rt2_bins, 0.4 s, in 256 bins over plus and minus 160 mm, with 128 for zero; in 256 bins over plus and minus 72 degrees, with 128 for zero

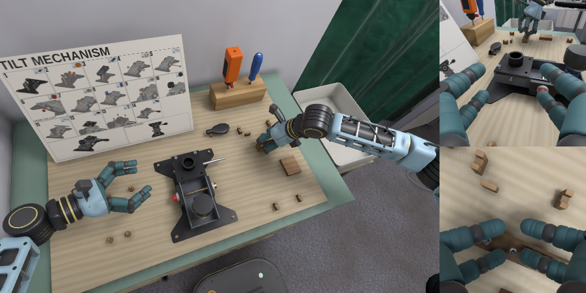R 552 -166 35, 37 17 -91, 41 -91 0, 13, tips 19 -14 109, 19 15 109, -19 15 109, -19 -15 109. L 492 247 125, 24 -94 -22, -97 -25 -1, 59, tips 19 38 131, 19 -38 131, -19 -37 132, -19 38 131. Base. Camera 253 182 692, 42 -25 -87, -33 -94 11

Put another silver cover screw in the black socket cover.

0 128 128 128 128 128 128 249 128 132 128 128 124 128 128 124 128 128 132 128 128 128 128 128 128 128 119 128 128 128 128 128 128 128 128 128 128 128 128 128 128 128
